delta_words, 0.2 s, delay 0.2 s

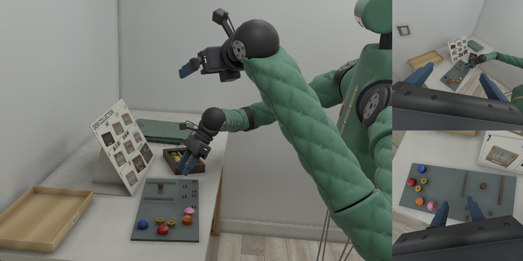R -27 631 1513, -50 84 -21, -39 0 92, 44. L 31 191 1047, -41 41 81, 89 -2 46, 110. Base. Camera 758, 1 30 95, 100 -3 0

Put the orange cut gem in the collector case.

R right 13 down 4 near 103 ccw 13 tipright 1 L right 0
